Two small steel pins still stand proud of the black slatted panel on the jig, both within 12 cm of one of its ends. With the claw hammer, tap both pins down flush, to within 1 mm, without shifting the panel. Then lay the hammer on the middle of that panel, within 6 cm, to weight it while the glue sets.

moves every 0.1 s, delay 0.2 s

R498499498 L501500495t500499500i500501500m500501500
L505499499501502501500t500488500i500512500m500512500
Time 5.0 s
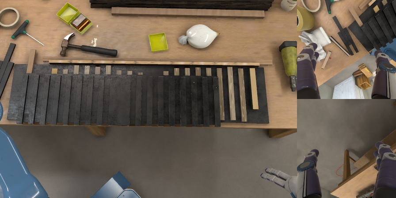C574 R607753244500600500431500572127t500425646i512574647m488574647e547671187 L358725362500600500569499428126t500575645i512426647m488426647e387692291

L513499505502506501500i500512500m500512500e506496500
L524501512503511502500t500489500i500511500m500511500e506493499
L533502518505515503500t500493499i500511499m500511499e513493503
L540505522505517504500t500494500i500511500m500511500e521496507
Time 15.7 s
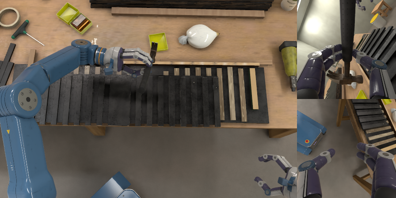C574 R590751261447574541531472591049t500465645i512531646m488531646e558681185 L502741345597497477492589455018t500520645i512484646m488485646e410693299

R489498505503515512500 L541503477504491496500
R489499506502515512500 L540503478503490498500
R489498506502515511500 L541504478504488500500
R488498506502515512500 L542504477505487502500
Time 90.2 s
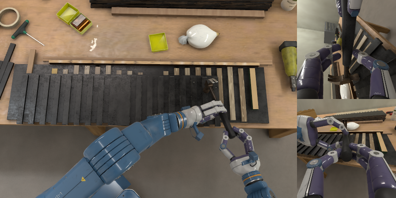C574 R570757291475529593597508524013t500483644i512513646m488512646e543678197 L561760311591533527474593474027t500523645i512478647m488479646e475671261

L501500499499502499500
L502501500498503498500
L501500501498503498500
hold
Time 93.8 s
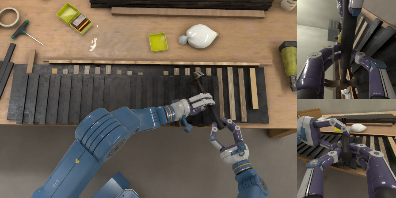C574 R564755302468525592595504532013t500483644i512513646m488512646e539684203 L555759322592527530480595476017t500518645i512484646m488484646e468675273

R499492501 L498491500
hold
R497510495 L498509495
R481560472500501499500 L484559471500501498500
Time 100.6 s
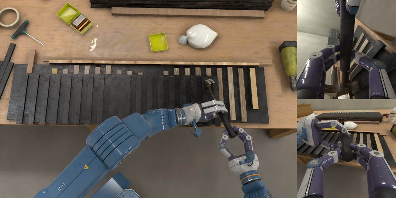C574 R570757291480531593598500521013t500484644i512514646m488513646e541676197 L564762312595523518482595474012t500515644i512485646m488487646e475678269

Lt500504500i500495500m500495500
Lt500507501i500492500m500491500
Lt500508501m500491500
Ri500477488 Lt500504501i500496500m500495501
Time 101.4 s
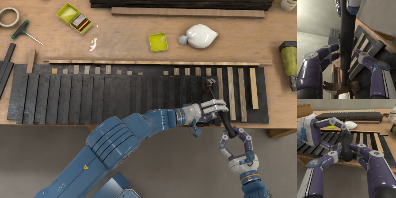C574 R570757291480531593598501521013t500484644i512514646m488513646e541676197 L563762312596523518482595474032t500525645i512476647m488476647e474677269

L496496498500498504500
L496495497500497506500
L496496497500497506500
hold
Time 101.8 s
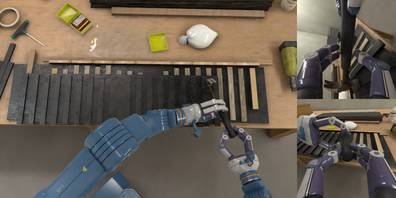C574 R570757291480531593598501521013t500484644i512514646m488513646e541676197 L563761312594527520479594474031t500525645i512476647m488476647e474676268

L499498498500499501500
L499499499
R498499499
hold
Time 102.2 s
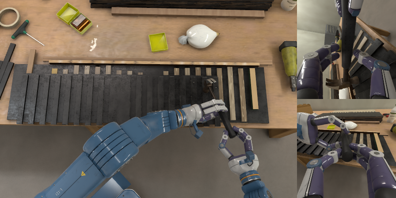C574 R570757291480531593598501521013t500484644i512514646m488513646e541676197 L562761312592531523476593473031t500525645i512476647m488476647e474673265

hold
L499499498500500499500t500496500i500505500m500506500
L499500497501499498500
Lt500496501i500505500m500506500
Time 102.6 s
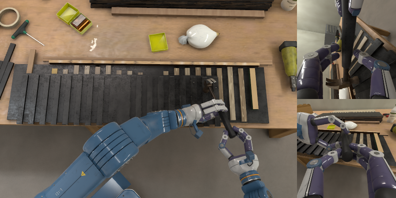C574 R570757291480531593598501521013t500484644i512514646m488513646e541676197 L562761312592531523476593473031t500525645i512476647m488476647e474673265

Lt500496501i500505500m500506500
Lt500501500i500505500m500501500
Lt500498499i500501499m500502499
Lt500488496i500508497m500509497
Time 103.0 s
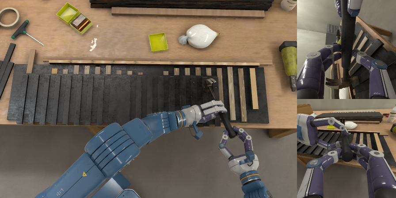C574 R570757291480531593598501521013t500484644i512514646m488513646e541676197 L562761311593529524477594474022t500521646i512481647m488482647e475673265

Lt500479491i500514494m500516493
Lt500474487i500519492m500521491
Lt500475488i500519492
R498498499 L499497499
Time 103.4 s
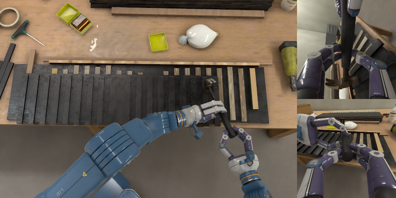C574 R570757291480531593598501521013t500484644i512514646m488513646e541676197 L562761312593529524477594474019t500519645i512482646m488483647e475673265

R498493500 L498493499
R497488502 L497487501
R495480510501499500500 L495477509501499499500
R492474519502499500500t500519492i500476487m500482492 L492470518502499499500
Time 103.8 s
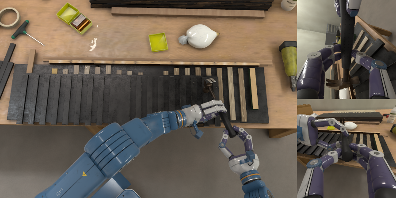C574 R570756292480531593598501521013t500484644i512514646m488513646e540676197 L562760312593529524477594473018t500519645i512483646m488484646e475673265

R489470527503498500500 L489465526503498500500
R488471529503498500500 L487466528503498500500
R490476525502498500500 L489471524503498500500
R492483518502499500500 L492479516502498500500
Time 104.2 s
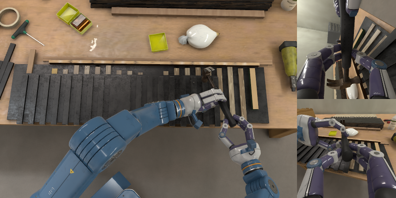C574 R567745301477528593597500524013t500483644i512513646m488513646e536674199 L559749321592529527478594475018t500519645i512483646m488484646e467668267

R495491508 L495487508
R497497502
hold
hold
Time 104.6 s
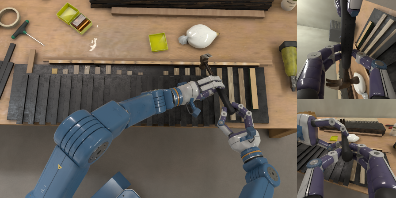C574 R566739308476527593597499525013t500483644i512513646m488513646e532675201 L557742328592528529478595476018t500519645i512483646m488484646e460665270

R484564472 L486561471501501500500
R475606455501501501500 L477603454
R493538487 L493539485
R519431534 L519431532
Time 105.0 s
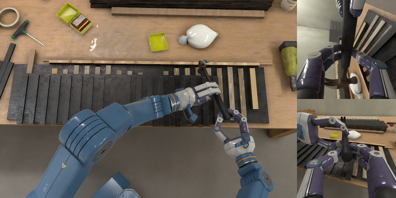C574 R561755301476527593597499525013t500483644i512513646m488512646e533677202 L553758321592529528477595477018t500519645i512483646m488484646e462668271

R516413535 L517415534500500500500
R502458512 L501454512
R499492500
L502500500
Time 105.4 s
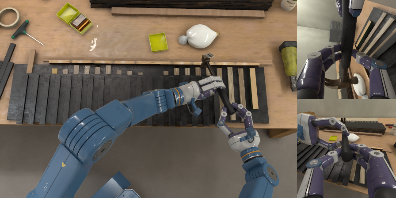C574 R566741308476526593597500525013t500483644i512513646m488512646e534677202 L558743328592528528478595478018t500519645i512483646m488484646e462667271

R497513496 L498511495
R481562470 L482560468
R470596452499501500500 L470595450500500499500
R491528486 L491528484
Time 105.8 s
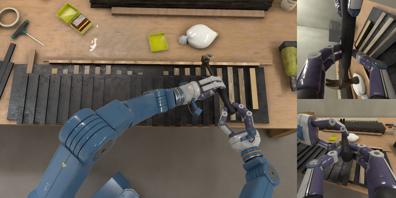C574 R566744307476526594597500525013t500483644i512513646m488512646e534676202 L558747327592528529478595477018t500519645i512483646m488484646e461667271

R518429534500500500500 L519430532
R518412537 L518414536i500519493m500523491
R502459513 L501456512i500518493m500519492
L497491499
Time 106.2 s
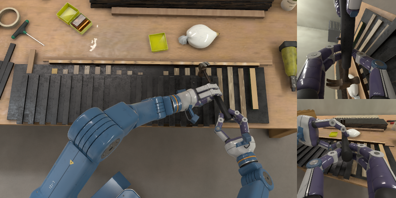C574 R567745307476526593597500525013t500483644i512513646m488512646e535678203 L559748327592528528479595477018t500519645i512483646m488484646e464670272

R501501500
R498512496 L498509495
R481561471501500500500 L482559469
R471597453502500499500 L471595451501500499500
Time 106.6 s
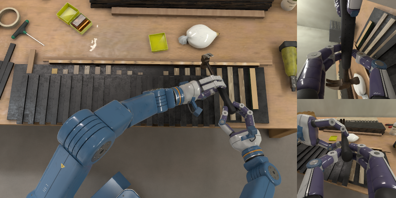C574 R567741309476527593597500525013t500483644i512513646m488512646e533676202 L559744329592528528478595477018t500519645i512483646m488484646e461666271

R492526488 L492526486
R518432533 L519432531
R518413537t500523489i500481492 L518415536m500522491
R503456514 L502452514
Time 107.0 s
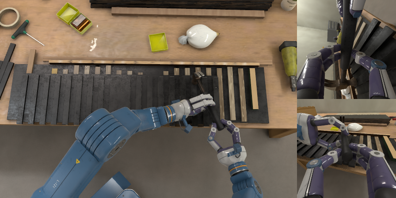C574 R564757302476525594597499525013t500483644i512513646m488512646e536683205 L555760322592527529479595477017t500518645i512483646m488484646e468675274

hold
R501501500 L501497500
R498512496500501500500 L498509495501500500500
R481562471 L483559470502501499500
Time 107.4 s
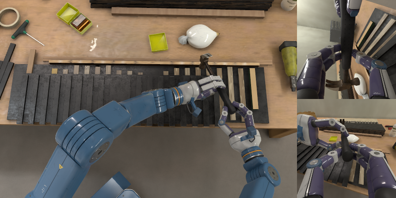C574 R566740308476526593597499526013t500484644i512514646m488513646e534676202 L558743328592527528479595477017t500518645i512483646m488484647e461667271

R469597453502502499500 L471595452
R490527487 L491527486
R518428534501500500500t500521491i500479490m500481491 L519429532500501500500
R517412536 L518414536
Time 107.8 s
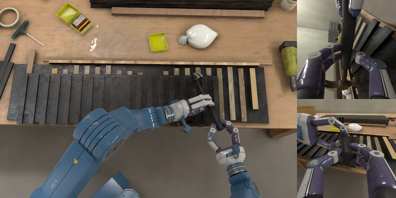C574 R560766297478526594597498523013t500484644i512514646m488513647e536682205 L552766317592526528480596479017t500517644i512483646m488482647e468676274

R503457513 L503453514501500500500m500518492
hold
hold
R483565472501501501500 L485562470501501500500
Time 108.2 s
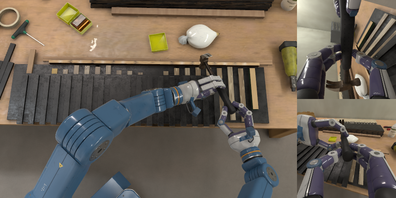C574 R566740308477525594597497524013t500484644i512514647m488513647e533676202 L558743328593526528480596479017t500519645i512483646m488485646e461667272

R469604449502502500500 L471600449503502500500
R488531482 L488532481
R516427533501501500500 L518427531
R517411536 L518413536
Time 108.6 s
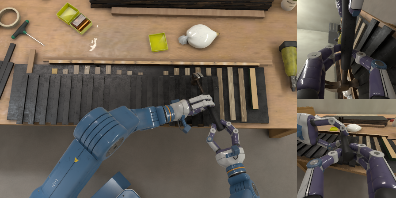C574 R561762298478524595597498523013t500484644i512514646m488513647e536683205 L553764319593526527479596480017t500518645i512484646m488485646e468676275

R503458513t500520491i500477489 L502454513
R499491501
hold
R497511496 L498510495
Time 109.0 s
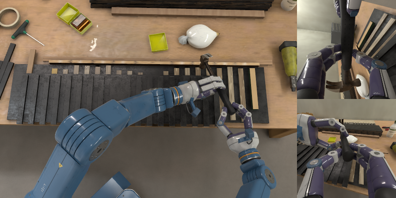C574 R566740308479524595597497522013t500484644i512514646m488513647e532676202 L558742328593526526479596481017t500519645i512484646m488486646e461667272

R481561472500501500500 L483560471500501500500
R470598454 L472597453
R491526488500501501500 L492526487
R517430532 L518429531
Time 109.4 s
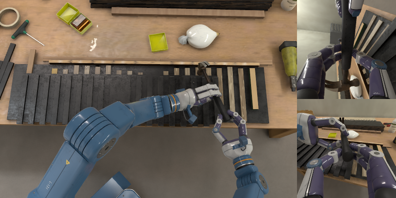C574 R562756301480524595598498522013t500484644i512514646m488513647e533678203 L555758321593527526478596481017t500519645i512484646m488486646e464671273

R517411536 L517413535t500477489m500520491
R502457512500501499500 L501454512
hold
R501501501
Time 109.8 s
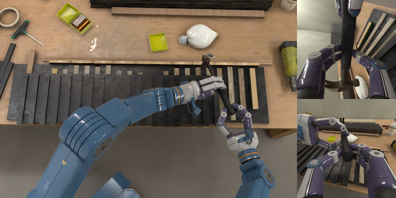C574 R566743308479524595598498522013t500484644i512514646m488513647e532676202 L559745328593526525479596481017t500519645i512484646m488485646e461668273

R498511496 L498509495
R481561471 L482559470
R471598453 L471596451
R491529486501500501500 L491529484500500501500
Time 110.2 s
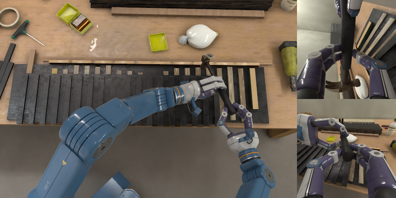C574 R566744307480524595598498521013t500484644i512514647m488513647e532676202 L559746327593526526478596481017t500519645i512484646m488486646e461668272

R518429533 L519428532
R518410537 L518412536
R502456513t500519492i500476488 L501453513i500516494m500517493
R498491501500501500500
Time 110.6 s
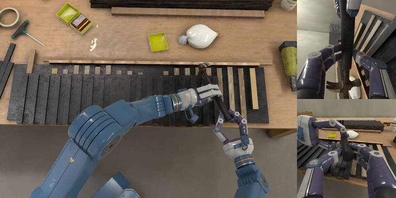C574 R567745307479523595598499522013t500484644i512514647m488513647e534678204 L560748327593526525478596481016t500519645i512484645m488486646e464671274

hold
hold
R497495507 L498492506
R496491512 L496488512501500500500
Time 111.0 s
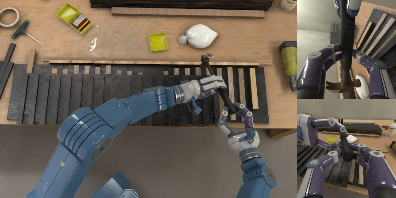C574 R567741308480524595598499521013t500484644i512514647m488513647e532676202 L560744329593527525478595480017t500519645i512484646m488486646e461667272

R497493510 L497490510
R498498505 L498496504
hold
hold
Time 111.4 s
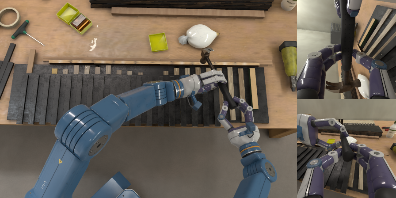C574 R567739312480524595598499521013t500484644i512514647m488513647e532677203 L559741333593527525478595480016t500519645i512484646m488486646e459668274

R496501489501501500500 L497499489
R496505482 L497502482501501500500
R497504485 L498501485
R495511488t500519492i500475486 L496508488
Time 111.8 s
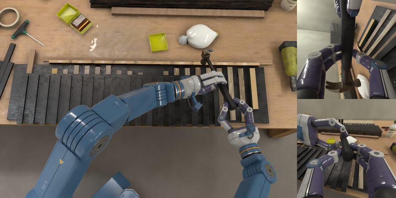C574 R567739311480524595598499521013t500484644i512514647m488513647e532677203 L559742332593527525478596481016t500519645i512484646m488486646e460668274

R481562470 L482560469
R471598455500501500500 L471597454
R491529487 L490529485
R518430532 L518429531
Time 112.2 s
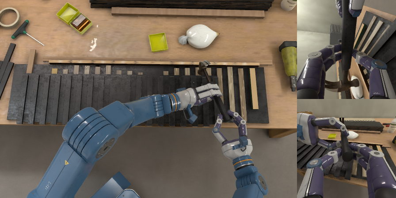C574 R562756301480524595598499521013t500484644i512514646m488512647e533678203 L555758321593527525477596481016t500519645i512484645m488486646e463670273

R517413535 L518414535
R504454514 L503452514
R499491501 L498491500
L501498501
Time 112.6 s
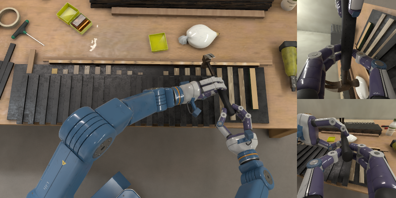C574 R566741307480523595598499521013t500483644i512514646m488512646e532676202 L559743328593527524478596481016t500519645i512484646m488486646e461668273

R498511496 L498509495
R482561471501500500500 L482559470
R472596454 L471595453501499500500
R492528487500500500500 L490529485
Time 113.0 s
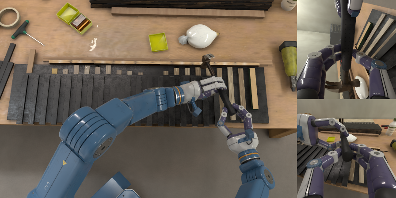C574 R566744307480523595598499520013t500483644i512514646m488512646e532676202 L559746327593527525478596481016t500519645i512484646m488486646e461668272

R518429533 L519428531
R518410536 L518412536m500520491
R503456513 L501452513m500517492
Rm500483492 L497490500500499500500
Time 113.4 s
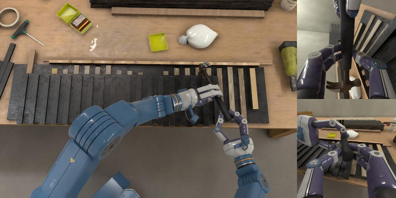C574 R567745307479523595598499522013t500483644i512514646m488512646e534678203 L560748327593526525478596482016t500518645i512484646m488486646e464671273

L501498501500499500500
hold
R494508494 L494506493
R480559469 L481556468
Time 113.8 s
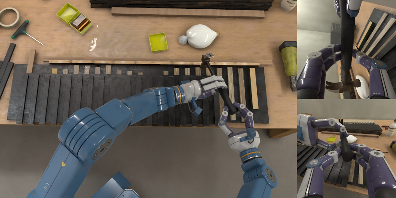C574 R567741308479524595598499521013t500483644i512514646m488512646e532676202 L560744329593527526478596481016t500518645i512484646m488486646e461667272

R473598453 L473596452
R494529488 L493529487500500500500
R518431533 L519429532
R516412535501500498500t500522490i500481492m500482491 L516412535m500520491
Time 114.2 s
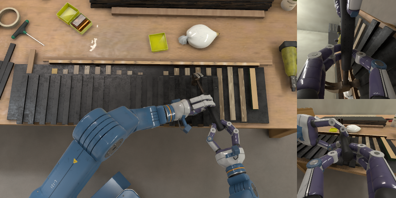C574 R560766297480525595598499521013t500483644i512513646m488512647e535682205 L553767317593526526478596481016t500516644i512484646m488483647e468676274

R502455512 L501451512
hold
Ri500479490 Lm500517492
R500501502 L500499502
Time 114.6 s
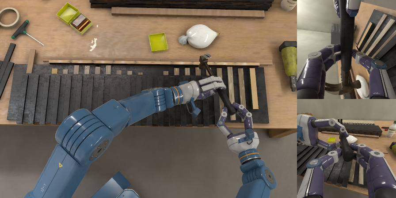C574 R566740307480523595598497522013t500484644i512515647m488513647e533676202 L559742327593526525479596481015t500518645i512484646m488486646e461668272

R497496507 L497494507
R496493512 L496490512
R497495510 L498492511
R499499505
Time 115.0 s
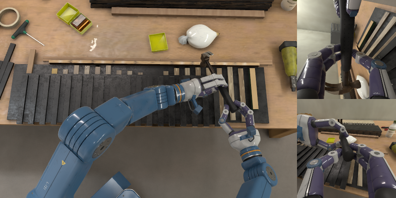C574 R567740310480523595598498521013t500484644i512515647m488513647e533676202 L560743330593526526478596481015t500518645i512484646m488486646e461668273

hold
R497498497
R496499495 L497497495
R498505488498502501500 L499504488499501500500
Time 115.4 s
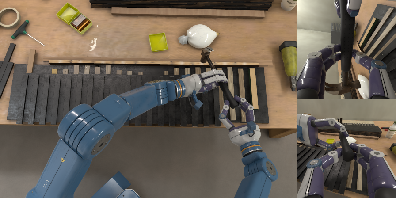C574 R568740313480523595598498521013t500484644i512515647m488513647e533678203 L560742333593526525478596481015t500518645i512484646m488486646e460669274

R500512478496503501500 L501512478497502501500
R501516469495504501500 L503518469496503501500
R501519463495504502500 L504520463495504501500
R500520461495504502500 L503523462495505501500
